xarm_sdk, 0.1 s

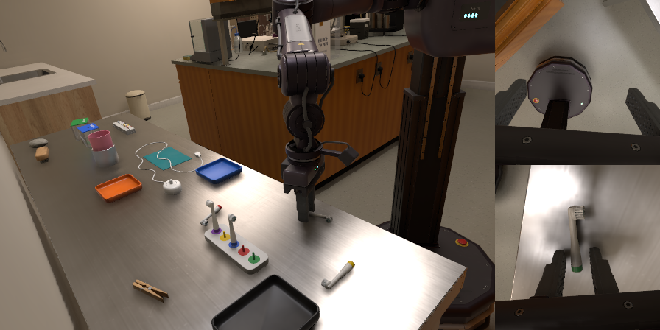R 505 -478 12, 0 0 -100, 92 -39 0, 26. L 503 -99 296, 0 0 -100, 0 -100 0, 110. Camera 1079 -501 417, -88 -14 -45, -10 99 -11
right.set_servo_cartesian([505.2, -478.2, 12.1, -179.8, 0.1, 66.8])
right.set_gripper_position(201)
left.set_servo_cartesian([503.4, -99.2, 295.7, -179.9, 0.1, 0.0])
left.set_gripper_position(850)

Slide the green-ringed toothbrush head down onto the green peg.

right.set_servo_cartesian([505.2, -477.7, 14.8, -179.9, 0.9, 66.8])
left.set_servo_cartesian([503.3, -99.0, 295.8, -180.0, 0.0, 0.0])
